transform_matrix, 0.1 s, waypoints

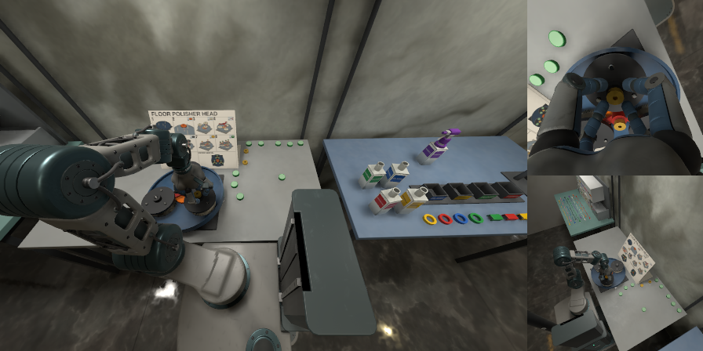R 209 -293 138, 1 0 -100, 98 17 1, 41, tips 0 -30 157, 30 0 157, 0 30 158, -30 0 157. Base. Head -90 52. Camera -59 88 744, 0 -62 -79, -100 0 0
matrix: -0.174 0.985 0.007 0.209 0.985 0.174 0.002 -0.293 0.001 0.008 -1.000 0.138; gripper: 0.041; thumb: 0.000 -0.030 0.157; index: 0.030 0.000 0.157; middle: 0.000 0.030 0.158; ring: -0.030 0.000 0.157
base: 0.000 0.000 0.000
head: -1.569 0.906

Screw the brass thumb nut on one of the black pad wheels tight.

matrix: -0.456 0.890 0.006 0.210 0.890 0.456 0.004 -0.292 0.001 0.007 -1.000 0.137; gripper: 0.042; middle: 0.000 0.031 0.158
base: 0.000 0.000 -0.001
head: -1.567 0.906
